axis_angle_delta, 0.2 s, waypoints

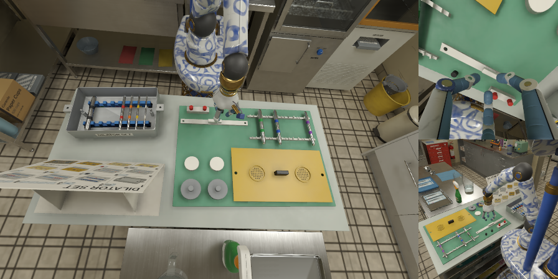R 402 94 98, -1 -1 -100, 3 -100 1, 35, tips 0 -25 146, 22 13 147, -22 13 147. Base. Camera 811 1 732, -42 7 -91, -2 100 8

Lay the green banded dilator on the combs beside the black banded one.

position: 0.2 5.2 0.0; rotation: 0.69 -0.72 -0.01 0.6; gripper: 3.5; thumb: 0.0 0.0 0.0; index: 0.0 0.0 0.0; middle: 0.0 0.0 0.0
base: 0.0 0.0 0.0
